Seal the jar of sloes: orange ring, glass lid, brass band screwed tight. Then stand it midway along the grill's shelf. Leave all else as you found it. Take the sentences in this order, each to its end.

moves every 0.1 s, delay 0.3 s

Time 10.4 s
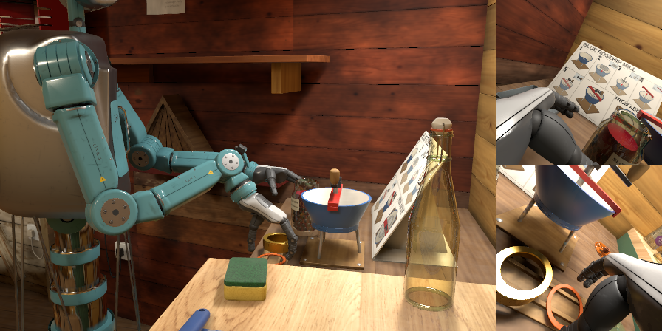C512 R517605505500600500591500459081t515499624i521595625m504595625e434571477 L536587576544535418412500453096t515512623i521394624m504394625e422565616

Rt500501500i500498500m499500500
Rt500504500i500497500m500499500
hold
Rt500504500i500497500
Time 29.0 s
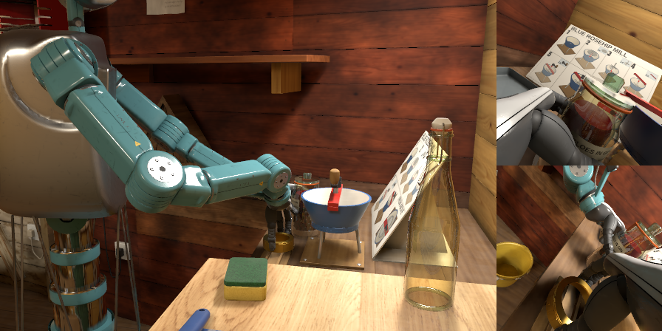C512 R523605526500600500535500594073t515503625i521591625m504591625e461551460 L545595557544534417412500453075t516498625i521409626m504407625e443550611

R500484500t501514500i499490501
R500471501501499500500t501513500i499491501m501495500
R497460503501496500500
R494454508501493499500t501514500i499490500
R492452514500492499500t501517500i499489500m500494500
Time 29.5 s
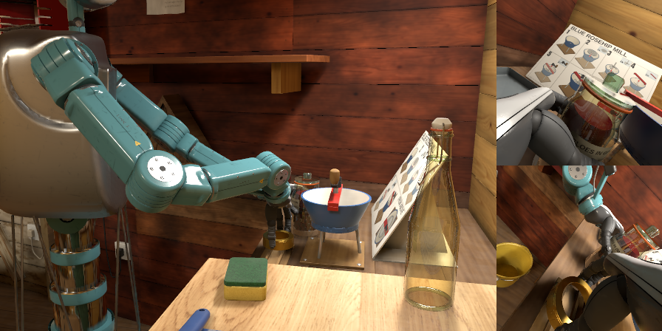C512 R522603526500600500535501594071t515504625i522590625m504590625e461551459 L545595556544534417412500453074t516498625i521410626m504407625e443550611

R493453520500493500500i499488500
R498455526500493500500m500494499
R507458529500494500500i500489500
R517462530500495500500
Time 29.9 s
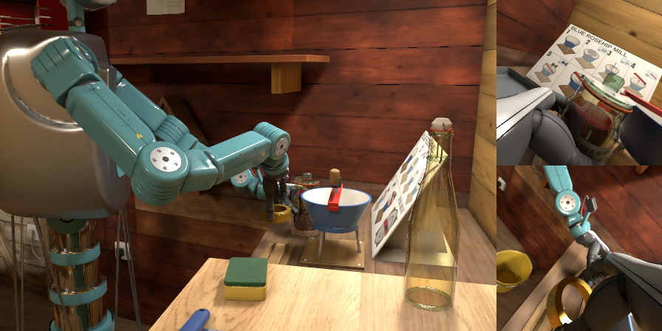C512 R520585529501600500527499596071t515504625i521590626m504590626e464546457 L545595556544534417412500453074t516497625i521410626m504407625e443550611

R526468531500496501500
R534476531500496501500
R538484530
R538492529500498500500t501516500i499490500m500495500
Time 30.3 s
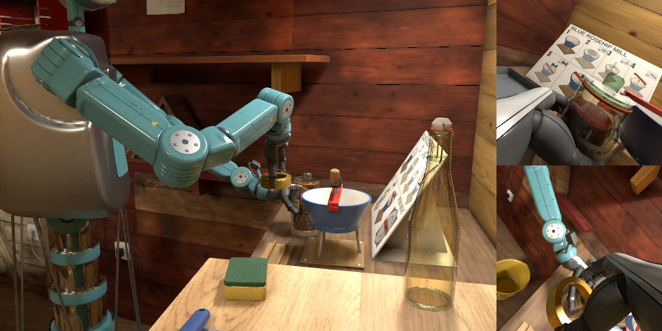C512 R523567541502600501519499598071t515504625i521590626m504590625e474539466 L545595556544534417412500453074t516497625i521410626m504407625e443550611

R533498524
R525501518i499491500
R516502511500500499500
hold
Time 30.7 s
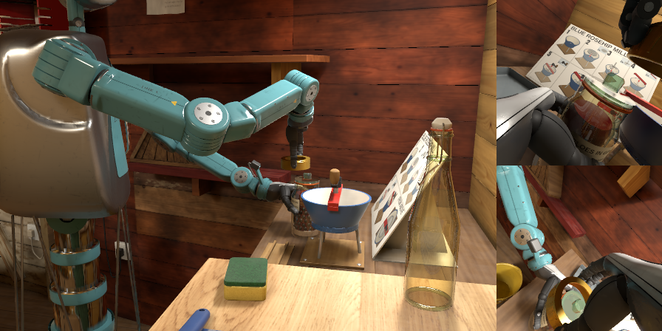C512 R537559553500600500514500599071t515504625i522590626m504590625e483527486 L545595556544534417412500453074t516497625i521410626m504407625e443550611

hold
hold
hold
R501501500
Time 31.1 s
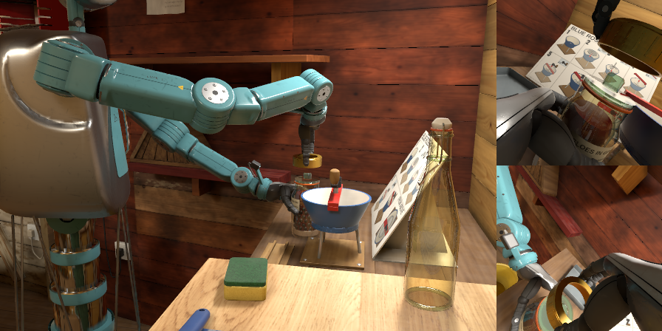C512 R544559559500600500514500599071t516504625i521590626m504590625e484519497 L545595556544534417412500453074t516497625i521410626m504407625e443550611

hold
R501506500t501522499i499486500m501493500
R501516499t501526498i499483500m501491500
R501522499m501491499
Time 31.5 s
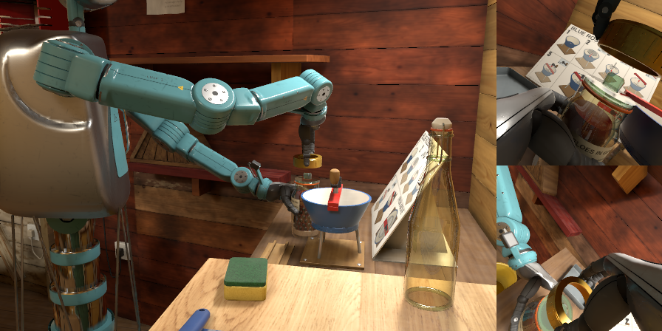C512 R544560558500600500514500599071t516504625i521590626m504590625e484519497 L545595556544534417412500453074t516497625i521410626m504407625e443550611

R501521499
R500517500499500500500
R500513500
R500511501
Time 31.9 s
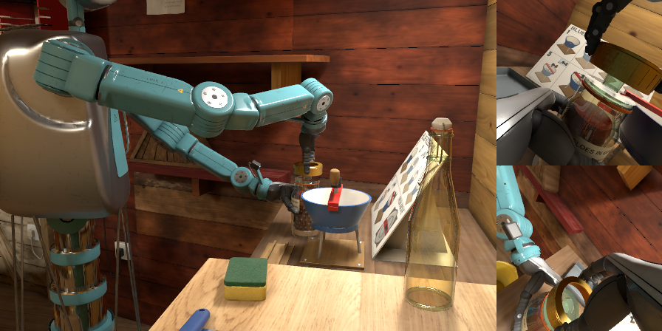C512 R545566558500600500514500599071t516504625i521590626m504590626e484521497 L545595556544534417412500453074t516497625i521410626m504407625e443550611

R501510500
R500508500
hold
R501502499t500524498i499484499m500492499
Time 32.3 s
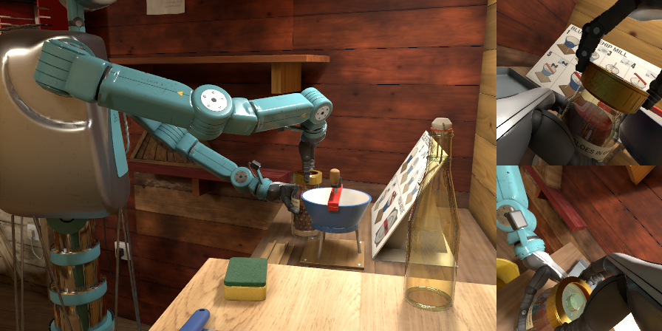C512 R544571558500600500514500599070t516504625i521590626m504590625e483523499 L545595556544534417412500453074t516497625i521409626m504407625e443550611

hold
hold
R501502499500513500500t499521499i500486500m501493500
R501502500500527500500t499518499i500488500m501494500
R501502500500537500500t499516500i499490501m501495500
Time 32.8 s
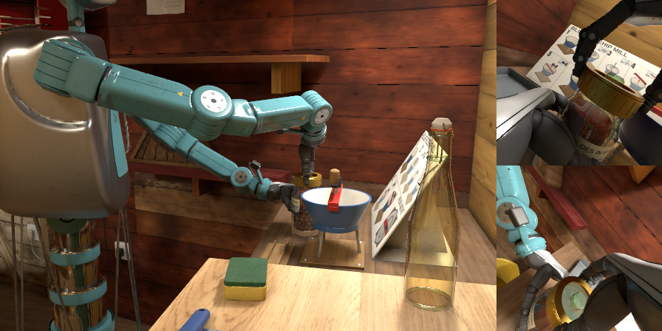C512 R544573558500600500514500599071t516504625i521590625m504590625e483523499 L545595556544534417412500453074t516497625i521409626m504407625e443550611

R501502500500543500500t499514500i499491501m500495500
R501502500501547500500t500513500m500496500
R502502500501548500500t500515500i499491500
R502502500500548500500t500518500i499489500m500495500
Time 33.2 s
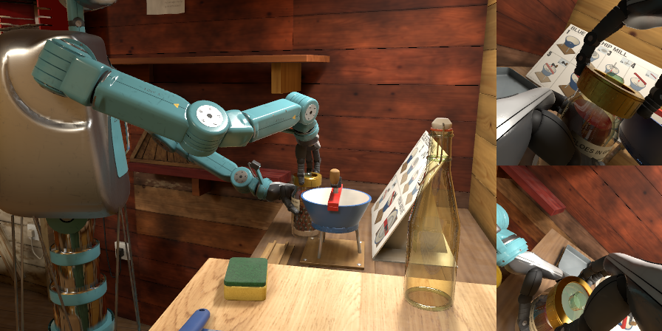C512 R544573558500600499550501586071t515504625i522590626m505590625e481531492 L545595556544534417412500453074t516497625i521409626m504407625e443550611

R502502500499547500500t501519499m500494499
R502502499500547500500e497498529
R502502499500547500500t501515500i499492500m500496500
R501502500499542500500t500505500i500497500m500499500e499486534
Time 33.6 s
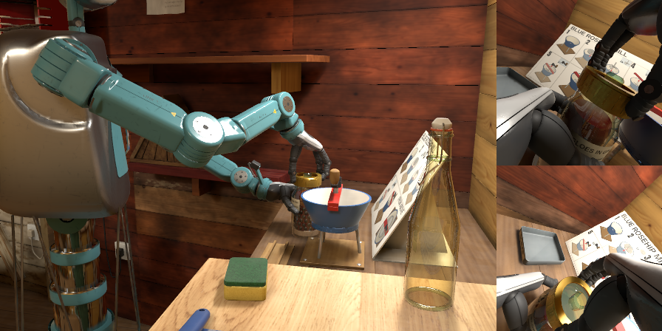C512 R545573559499600500593501536071t515503625i522589626m504590625e478536492 L545595556544534417412500453074t516497625i521409626m504407625e443550611

R501502500499534500500t500500501i500501500m500501500e502481528
R501501499499520499500t500499500i500502500m500502500
R501501499500506499500t501499500i500502500m500502500
R501501499500489500500t501499500i500503500m500503500e504500486
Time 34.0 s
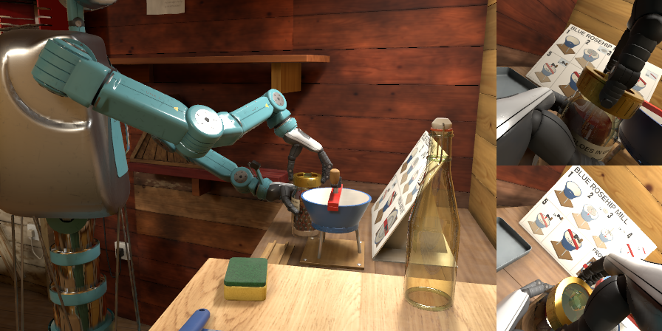C512 R545573559499600501597501476072t514502624i522589626m504590625e477534505 L545595556544534417412500453074t516497625i521409626m504407625e443550611

R501500500500475500500t501496500i500504500m500506500
R500499500500464500500t501496500i500504500
R499500500500457500500t500496500i499503500
R499500500500454500500t500499500i499502500
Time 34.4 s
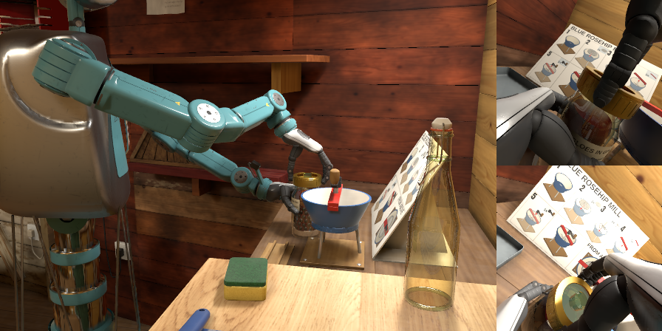C512 R545573559500600500597500476078t515499624i522592626m504592625e478531506 L545595556544534417412500453074t516497625i521409626m504407625e443550611

R499500499500453500500t500501500e505497469
R500499500501452501500
R500499500501452501500
R500499500501453500500
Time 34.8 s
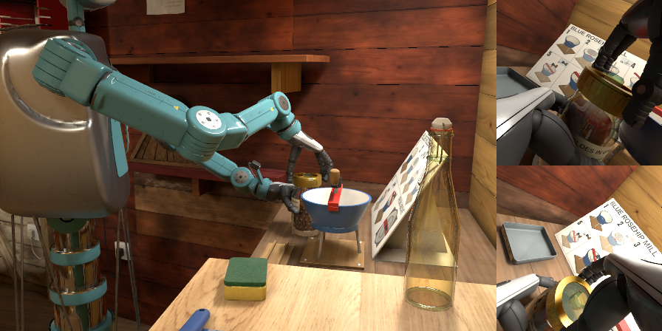C512 R545574558500600499594500535086t515495624i521596626m504597625e479533493 L545595556544534417412500453074t516497625i521409626m504407625e443550611

R501499499501454500500t500503500i500498500m500497500
R501499500501459500500t500506500i500496500m500495500
R500499501501467500500m500495500
R500499500500480500500t500505500i500496500m500495500
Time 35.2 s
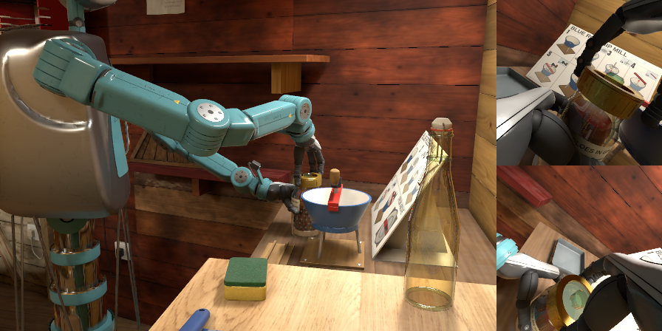C512 R544574558500600499551501586085t515497624i521596626m504597625e482529488 L545595556544534417412500453074t516497625i521409626m504407625e443550611

R500500500500494500500t500503500i500496500m500496500
R501500500500512500500t499500500i500500499m500499500
R500500500500526500500t500511500i500495500m500497500
R500500500500536500500t501522500i500489501m500494500
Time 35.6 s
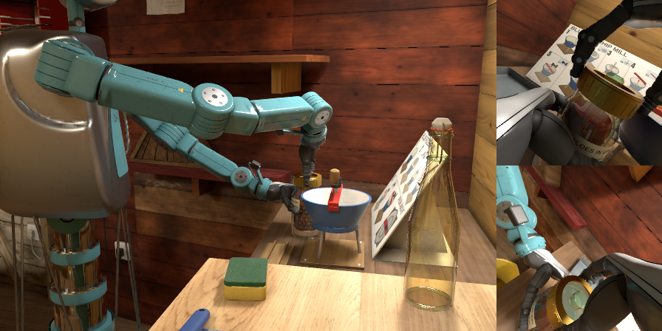C512 R545573558500600500514500599074t516503624i521592626m504592625e483522498 L545595556544534417412500453074t516497625i521409626m504407625e443550611

R500501500500543500500t502526499i499485501m500492500 Lt500469497i499520500m500512500
R501501501500546500500t502521499i499487500
R501501501500547500500i499487500m500492499
R501501501500547500500t502520499
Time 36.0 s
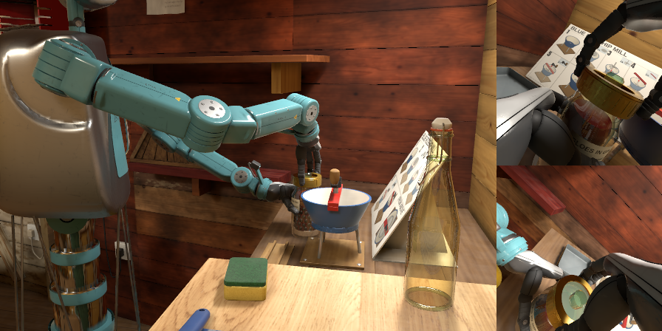C512 R545573558499600499551501586072t515505624i521591626m504591625e482528489 L545595556544534417412500453074t516497625i521409626m504407625e443550611

R501501501500547500500t502519499i500489500m500493499
R502501501500548500500t502518499i500491500m500494499
R502501501500547500500t501513500i500493500m500496500e497494537
R502500501500541500500t500505500i500498500m500499500
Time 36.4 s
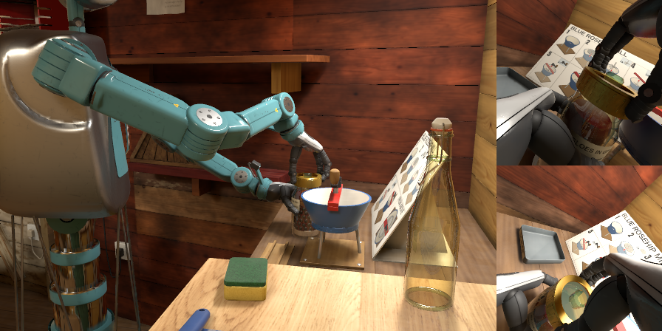C512 R545573558499600500593501536071t515504624i521590625m504590625e480532489 L545595556544534417412500453074t516497625i521409626m504407625e443550611

R501500501499533500500t500501500i500501500m500501500
R501500500499520500500t501500500i500502500m500502500e499489521
R500500500499506500500t502500500i500503500m500503500
R500500499500489500500t502499500i500504500m500503500e504499486 Lt500470498i499520500
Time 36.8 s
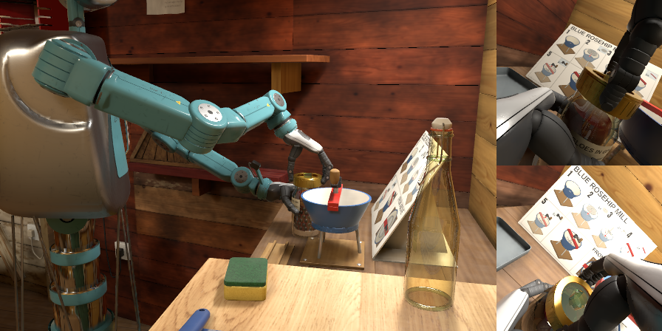C512 R545573558500600501597501476073t514502624i521590625m504589625e479531502 L545595556544534417412500453074t516496625i521408626m504407626e443550611

R500500500500475500500t502496501i500506500m500506500
R500501499500464500500t501495501i500504500
R499502499500457501500
R499500499500454501500t499500500
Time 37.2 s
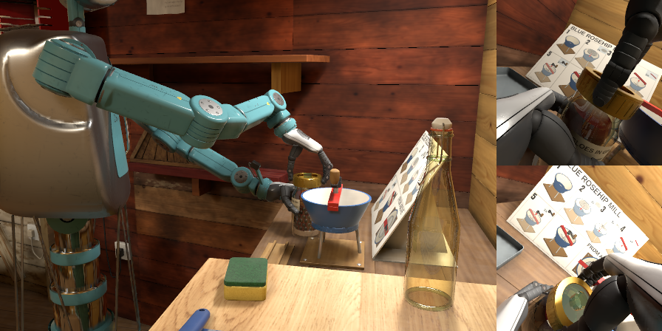C512 R545573559500600500597500475078t515500624i521594625m504593625e479528505 L545595556544534417412500453074t516497625i521409626m504407626e443550611

R499500500500453501500
R500500500501452500500
R500500499501452500500
R500499498501453500500
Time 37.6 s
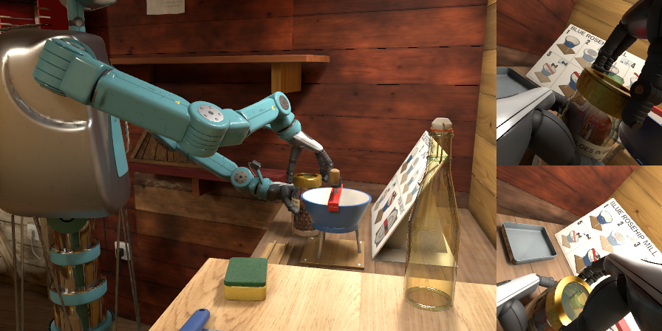C512 R545573558500600499594501535086t515496625i521597625m504597625e481531491 L545595556544534417412500453074t516497625i521409626m504407626e443549611

R500499500501454501500t500502500i500497500m500497500
R501499500501460501500t500504500i500495500m500495500
R501499500500467500500t500504500i500495500m500495500
R500500500500480499500t500504500i500495500m500495500
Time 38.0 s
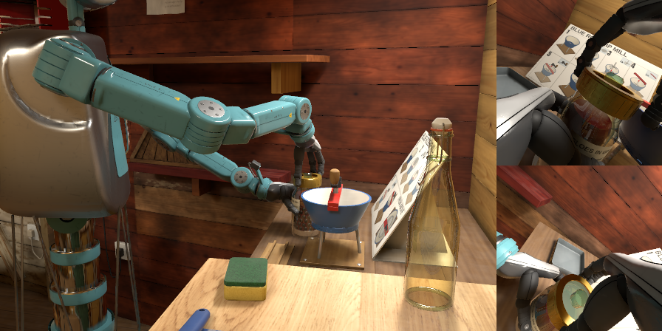C512 R544574558500600499551501586085t515497625i521597625m504597625e482528486 L545595556544534417412500453074t516497625i521409626m504407626e443549611

Rt500504500i499500500m500496500
Rt500504500i500501500
Ri500496500
Rt500514500i500487500m500494500
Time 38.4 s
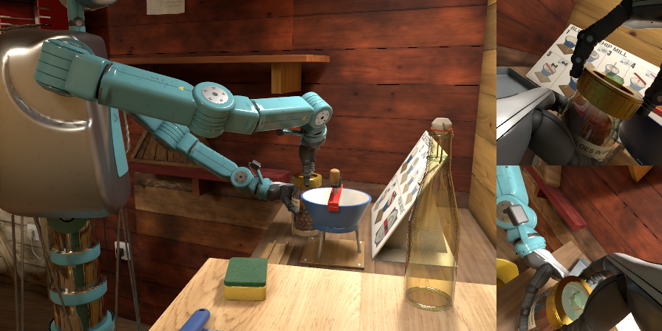C512 R544573558500600500514500599075t515501625i521591625m504591625e484521498 L545595557544534417412500453074t516497625i521409626m504407626e443549611

Rt501525499i500481500m500490500
Rt501526499m500490499
Rt501524499m501490499
Rt501521499i499485500m501491499
Rt501519499i499486500m501492499
Rt500518499i499487500
hold
Rt500517500
R501501498500506500500t500516500i499488500m500493500
R501501498500519500500t500515500i499489500
R501501499500531500500e499514467
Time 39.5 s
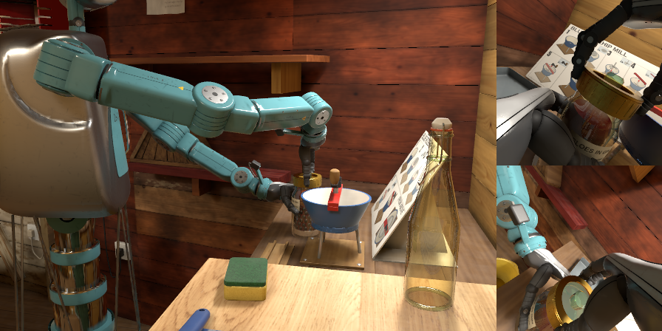C512 R545573558500600500514500599071t515504625i522590625m504590625e484521498 L545595556544534417412500453074t516497625i521409626m504407626e443549611

R500501499500539500500
R500501499500544500500t500515500
R501501500500546500500
R501501500500547500500
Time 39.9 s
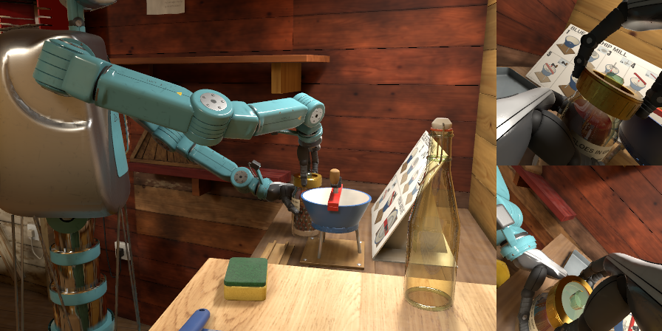C512 R545573558500600500537500593071t516504625i522590625m504590625e483525490 L545595556544534417412500453074t516497625i521409626m504407626e443550611

R501501500500547500500
R501501500500547500500
R502501500500547500500
R502501499500544500500t500508500i499495500m500497499
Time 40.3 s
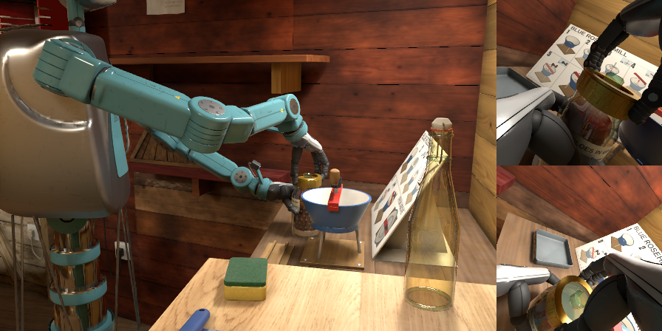C512 R545574558500600499585501552071t516503625i522590625m504589625e482528486 L545595556544534417412500453074t516497625i521409626m504407626e443550611

R501501499500538500500t500501500i500501500m500501500
R501500500500528500500t500501500i500502500m500502500
R500500500500514500500t500500501i500503500m500503500
R500500500500498500500t501499500i500503500m500503500
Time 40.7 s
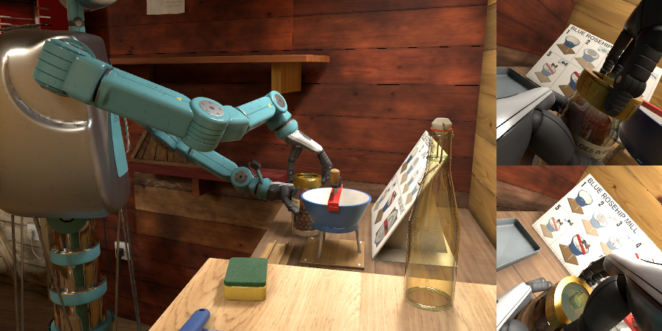C512 R545574558499600500599501489072t516502624i521589625m504588625e481529499 L545595556544534417412500453074t516497625i521409626m504407626e443550611

R500500500500483500500t501499500i500503500m500503500e505503480
R500501500500470500500t500496500i500505500m500506500
R500500500500460500500
R499500500500455500500
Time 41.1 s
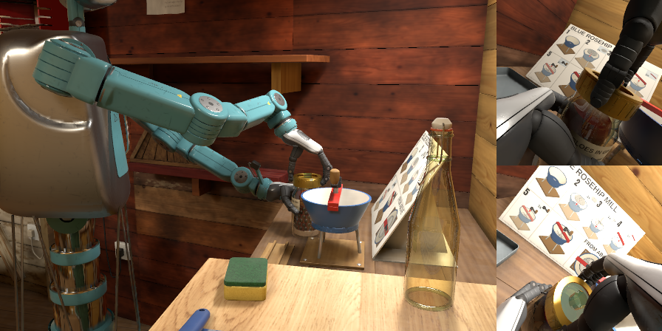C512 R545574558499600500594501467077t515500625i521592625m504591625e479527506 L545595556544534417412500453074t516497625i521409626m504407626e443550611

R499500500501453500500t500501500
R499500500501452500500t500501500e504494473
R500500500501452500500
R500499500501453500500
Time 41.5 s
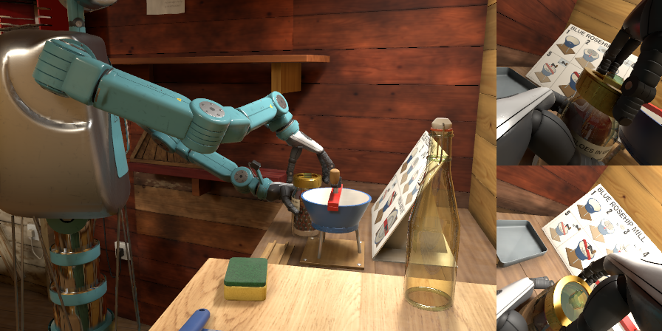C512 R545574558500600499599501517086t515496625i521596625m504596625e481529492 L545595556544534417412500453074t516497625i521409626m504407626e443550611

R500499500501454500500
R500499501501457500500t500503500i500495500m500495500
R501499500501462500500t500504500
R500499500500471500500i500495500m500495500
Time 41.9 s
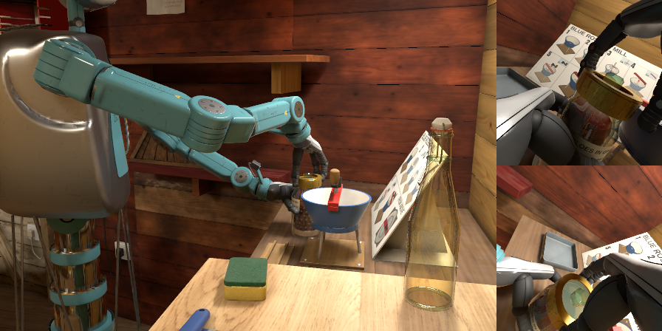C512 R545574558500600499566501575085t515497625i521596625m504597625e483527485 L545595556544534417412500453074t516497625i521409626m504407626e443550611

R500500500500484500500t500504500i499500500m500495500
R500500500500500500500t500504500i500501500
R501500499499516500500m501500500
R500501499499529500500i500496500m500499500
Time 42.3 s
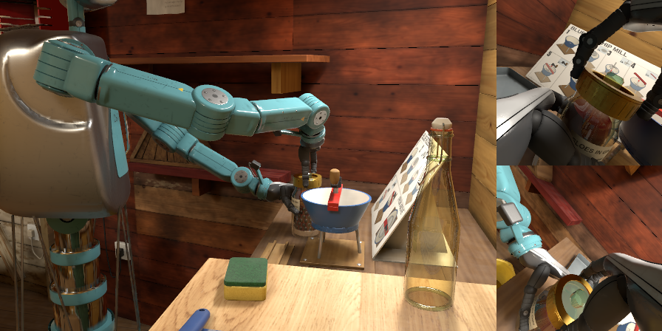C512 R545574558500600500518500598077t516500625i521593625m504592625e484521495 L545595556544534417412500453074t516497625i521409626m504407626e443550611

R500501500500539500500t500513501i500488501m500494500e495520471
R500501501501544500500t501525499i499481500m500489499 Le500500500
R500501500501547500500t502527498i499481500m500488499
R501501500500547500500
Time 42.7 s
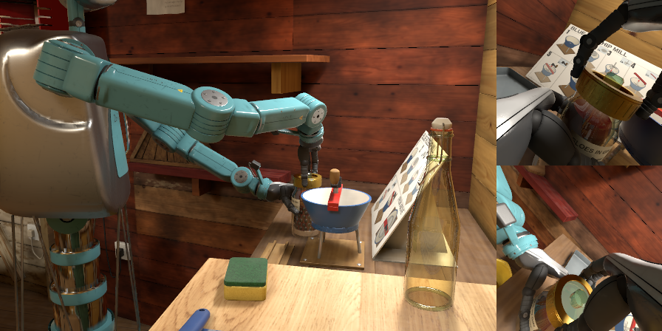C512 R545574558500600499535501594075t515503625i521593625m504592625e484524490 L545595556544534417412500453074t516497625i521409626m504407626e443550611

R501501501500547500500
R501501501500547500500t502524498i499484500m500491499e498501524
R502501501500547499500t502523499i500486500
R502501500500545499500t501514500i500491500m500495500
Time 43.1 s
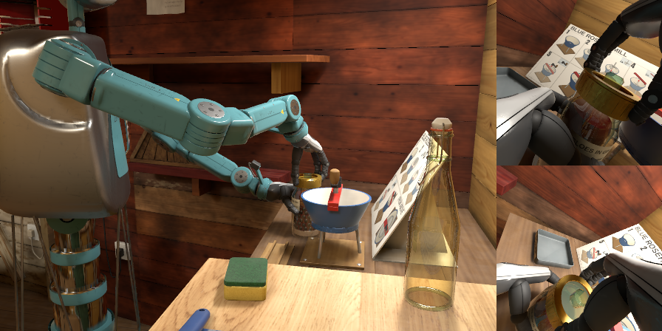C512 R545574558499600500584501554071t515505625i521590626m504590625e482529486 L545595556544534417412500453074t516497625i521409626m504407626e443550611

R501500500500539500500t500503500i500499500m500499500
R501500500500530500500t500501500i500502500m500502500
R501500500499516500500t501500500i500503500m500503500
R501500500499501500500t501500501i500503500m500503500
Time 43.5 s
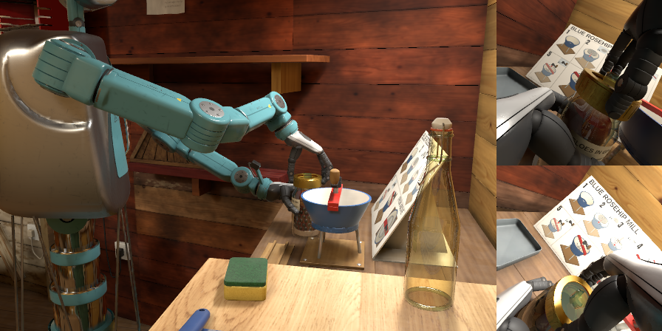C512 R545574558500600500600500491071t515503625i521589626m504588625e481529498 L545595556544534417412500453074t516497625i521408626m504407626e443550611

R501500500500484500500t501499501i500503500m500503500
R500501500500471500500t501498501i500504500m500504500e506505469
R500501500500461500500
R499500500500455501500
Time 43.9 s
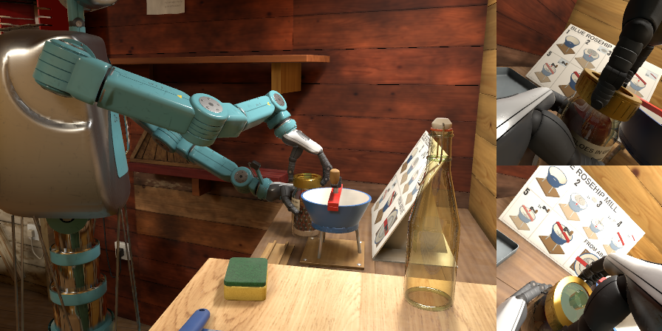C512 R545574558500600500594500466077t514500624i521592626m504591625e479527506 L545595556544534417412500453074t516497625i521409626m504407626e443550611

R499500500500453501500m500501500
R499500499501453500500m500502500
R499501499501453500500t500500499i500501500
R500500499501453501500t500499499
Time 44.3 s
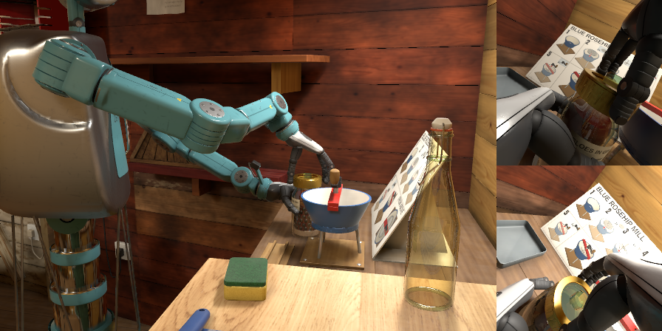C512 R545574558500600499599500516082t515498625i521596626m504595625e481529493 L545595556544534417412500453074t516497625i521409626m504407626e443550611

R500499500501454501500
R500499500501456500500t500501500i500497500m500496500
R501500500501462500500t500504500i500496500m500495500
R501500500501470500500i500496500
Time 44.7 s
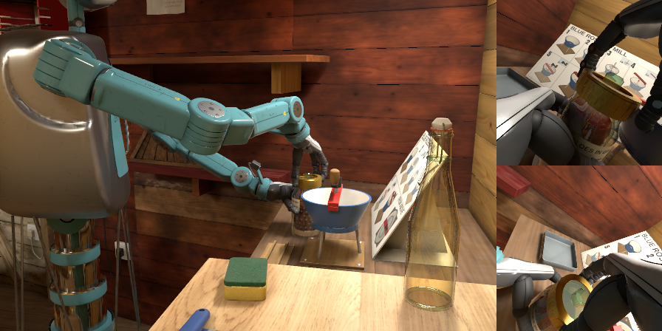C512 R545574558500600499567501574083t515498625i521596626m504597625e482528485 L545595556544534417412500453074t516497625i521409626m504407626e443550611

R499500500500483500500t500504500i500499500m500495500
Rt500504500i500502500
R500500499t500502500i500501500m501500500
Rt500508501i500494501m501497500
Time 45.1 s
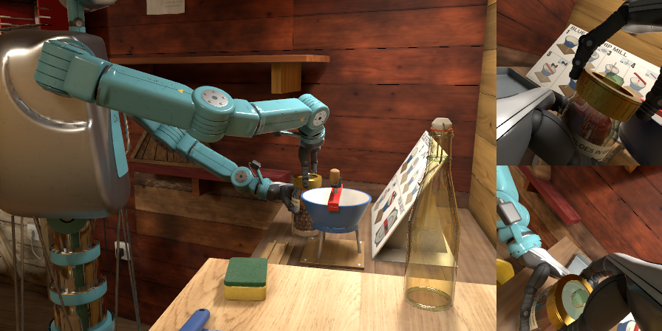C512 R545574558499600500519500598077t515501625i521593626m504592625e484522496 L545595556544534417412500453074t516497625i521409626m504407626e443550611

Rt501521500i499484501m501492500
R501500500500509500500t502532497i499477500m500487499
R501500500500521500500t502532496i499479499
R500501500500533500500i499479499
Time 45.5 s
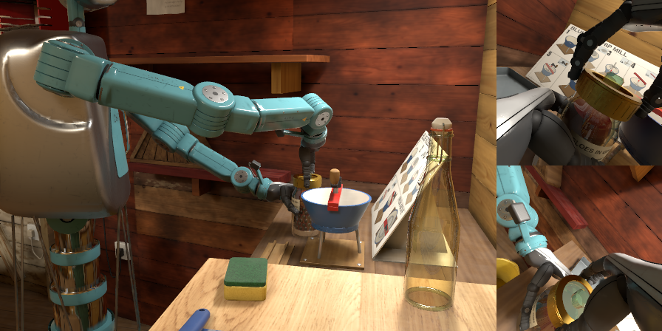C512 R545574558500600500514500599074t515504625i521593626m504592625e484521497 L545595556544534417412500453074t516497625i521409626m504407626e443550611

R500501500500541500500t501531496i499480499e495517474
R501501500500546500500t501529497i499481500m501489499
R501501501500547500500t500527497i499482499m501490499
R502501500500547500500t500525498i499484500
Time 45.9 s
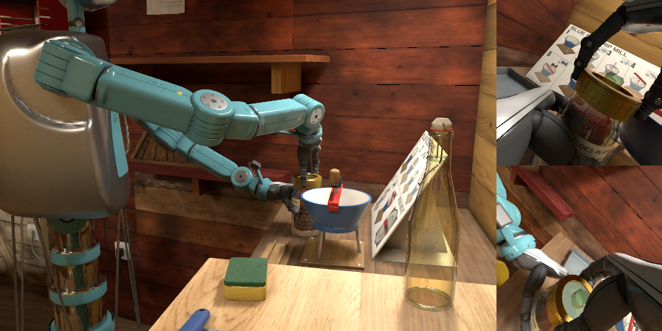C512 R545574558499600499540501592070t516506625i521591626m503590625e483525489 L545595556544534417412500453074t516497625i521409626m504407626e443550611

R502500500500547500500t500525498m500491499e498502518
R502500500500548499500t501524498i499486500m500492499
R502500500500547499500t500521499i499488500m500493500
R502500500500543500500t500510500i499495500m500497500
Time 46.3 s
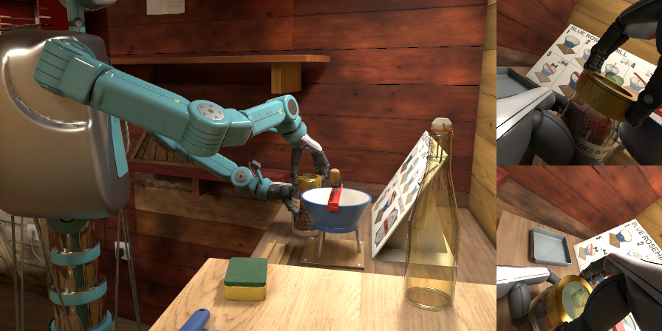C512 R545574558499600500588501548070t515505625i522590626m504590625e481530487 L545595556544534417412500453074t516497625i521409626m504407626e443550611

R503500500500537500500t500501500i500501500m500501500
R502500499499524500500t501500500i500502500m500502500
R501500499499510500500t501500500i500503500m500503500
R501500500500494500500t501500501i500503500m500503500e502499492
